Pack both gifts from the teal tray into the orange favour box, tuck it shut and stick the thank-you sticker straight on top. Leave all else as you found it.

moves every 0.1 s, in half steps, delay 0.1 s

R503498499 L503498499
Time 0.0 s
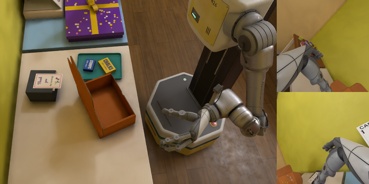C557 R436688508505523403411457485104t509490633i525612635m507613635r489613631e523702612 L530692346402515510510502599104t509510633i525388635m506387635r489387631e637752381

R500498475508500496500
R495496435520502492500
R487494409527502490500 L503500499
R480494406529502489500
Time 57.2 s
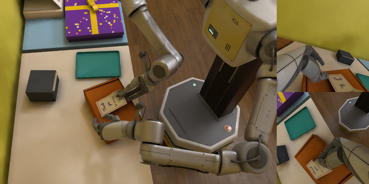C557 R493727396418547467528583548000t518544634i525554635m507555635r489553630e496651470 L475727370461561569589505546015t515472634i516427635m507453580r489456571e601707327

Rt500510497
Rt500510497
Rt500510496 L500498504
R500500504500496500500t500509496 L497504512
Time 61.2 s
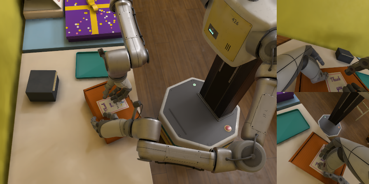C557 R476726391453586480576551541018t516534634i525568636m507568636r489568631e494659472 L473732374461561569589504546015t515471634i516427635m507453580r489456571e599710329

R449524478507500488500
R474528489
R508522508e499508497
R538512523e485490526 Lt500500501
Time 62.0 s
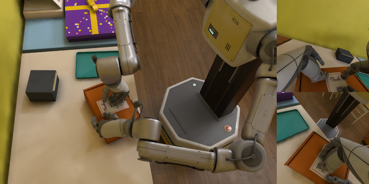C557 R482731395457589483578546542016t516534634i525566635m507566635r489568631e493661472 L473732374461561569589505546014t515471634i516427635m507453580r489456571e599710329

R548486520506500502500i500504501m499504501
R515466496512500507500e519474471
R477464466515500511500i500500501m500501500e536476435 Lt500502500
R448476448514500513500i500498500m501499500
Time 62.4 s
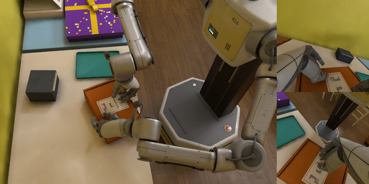C557 R488726395453588488576547545020t516534634i525570636m506570636r489568631e495656471 L473732374461561569589505546014t515471634i516427635m507453580r489456571e599710329

R437496449512500512500m501498500
R441508460511498511500
R458520476
R477526488 Lt500501501
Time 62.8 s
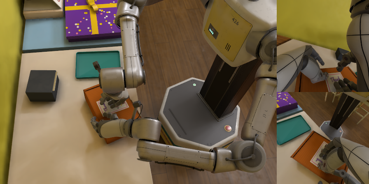C557 R477728387448585495573547549018t516534634i525568636m507568636r489568631e503661457 L473732374461561569589504546015t515472634i516427635m507453580r489456571e599709329

R503524503498500504500
R530514515
R552504526e481486529
R559504534m500503501r500503501e480484531
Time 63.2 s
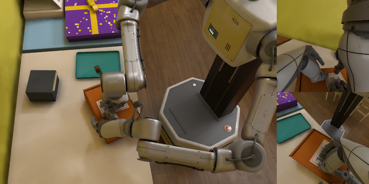C557 R481731388447584494572549549017t516534634i525568636m507565635r489566631e501661460 L473732374461561569589504546015t515471634i516427635m507453580r489456571e599709329

R561502535e483486523
R559502534m500504501r500504501
R547488529496500498500
R532472522491500496500r499504501 Lt500502500
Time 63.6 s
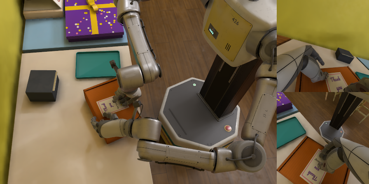C557 R493730395446584493572550549018t516534634i525568636m507568635r489569631e497657466 L473732374461561569589505546015t515471634i516427635m507453580r489456571e599710329

R515470515r500501500
R507484509496500498500m500499500r500499500
hold
hold
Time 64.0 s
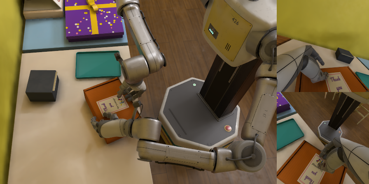C557 R495726396447584490572551547018t516534634i525568636m507568636r489569632e496655470 L473732374461561569589504546015t515471634i516427635m507453580r489456571e599710329

Lt500502500
hold
R499500502
hold
R499500502
R499500502 Lt500502501
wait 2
R501476522491500507500t500498500i500502500m500502500r500502500 L501486503t499506501i500497500
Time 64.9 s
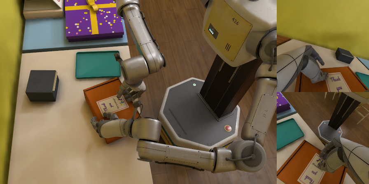C557 R495727396447584490572551547018t516534634i525568636m507568636r489569632e496655470 L473732374461561569589505546015t515471634i516427635m507453580r489456571e599710329

R503454545480498516500t499494500i500506500m500506500r500505500 L505464498t498510501i500494500
R502442572474496521500t499491500i500509500m500509500r500509500e470448600 L538442477t498513500i500491500
R505446591473496523500t498489500i500511500m500510500r500510500e473452615 L572438454i500489500
R505452600473498523500t498489500i500511500m500511500r500511500e477462625 L585444443t499508499i500489500
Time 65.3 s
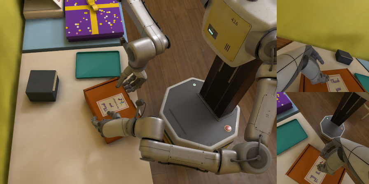C557 R494717408437574476563567539035t514525634i525576636m507577636r489577632e490645489 L480723368461561568588505546032t513483635i516418635m507453580r489456571e606704324

R504460602475498522500t498489500i500511500m500511500r500511500 L577452448t499508499i500489500
R501468600479498519500t498489500i500511500m500511500r500511500 L565462454t498510499i500489500
R498476591483498514500t498489500i500511500m500511500r500511500 L556468461t498511500i500489500
R500484556490500509500t498489500i500511500m500511500r500511500 L536480476500502500500t498511500i500489500
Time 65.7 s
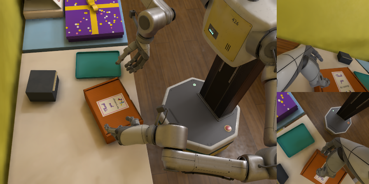C557 R494709427428559463552581527062t512512634i525590636m507590636r489591632e488641514 L494715358461561568588505546050t511494634i516404636m507453580r489456571e621699320

R501494522497500503500t498489500i500511500m500511500r500511499 L517492492t498511500i500489500
Rt498489500i500511500m500511500r500511499 L503500499t498511499i500489499
Rt498489499i500511499m500511499r500511500 Lt498509499i500491499
Rt498489499i500508500m500511500r500509500
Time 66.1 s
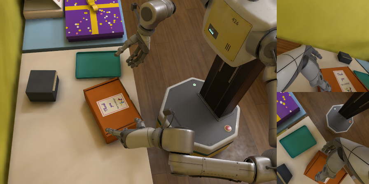C557 R494708430427558463551582526091t510498634i525605636m507604636r489605631e488641517 L496715357461561569589505546071t509508633i516390635m507453580r489456571e622699320

Rt499492499i500508499m500508500r500508500
hold
hold
hold
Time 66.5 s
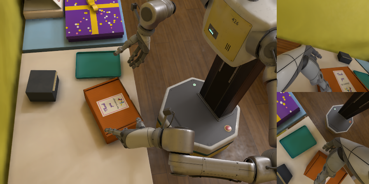C557 R494708430427558463551582526104t509490633i525612635m507612636r489613631e488641517 L496714357461561569589505546073t509510633i516389635m507453580r489456571e622699320

hold
hold
hold
hold
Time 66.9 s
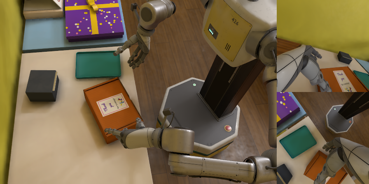C557 R494708430427558463551582526104t509490633i525612635m507612636r489613631e488641517 L496714357461561569589505546073t509510633i516389635m507453580r489456571e622699320

R501498503
hold
hold
hold
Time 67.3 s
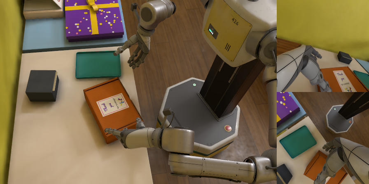C557 R494708430427558463551582526104t509490633i525612635m507612636r489613631e488641517 L496714357461561569589505546073t509510633i516390635m507453580r489456571e622699320

done
